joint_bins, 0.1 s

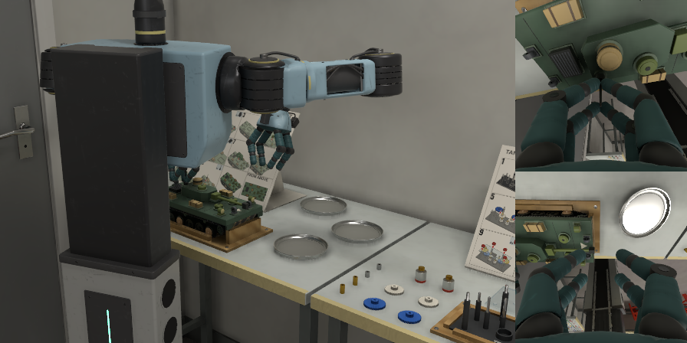R joints 92 49 -99 115 -74 85 -7, 352 -139 980, -30 10 -95, -32 -95 0, 36, tips 18 -26 131, 19 26 131, -19 27 131, -19 -27 131. L joints 78 31 -95 109 -92 95 -46, 344 102 915, -24 17 -95, -58 -82 0, 0, tips 18 7 130, 19 -8 130, -19 -7 131, -19 4 131. Torso joints 739. Base. Camera -1106 -678 1449, 89 34 -30, 36 -93 0

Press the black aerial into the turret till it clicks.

128 128 128 128 128 128 128 82 128 128 128 128 128 128 128 128 128 128 128 128 130 129 130 130 130 130 129 1 128 128 128 128 128 128 128 128 128 128 128 128 128 128 128 128
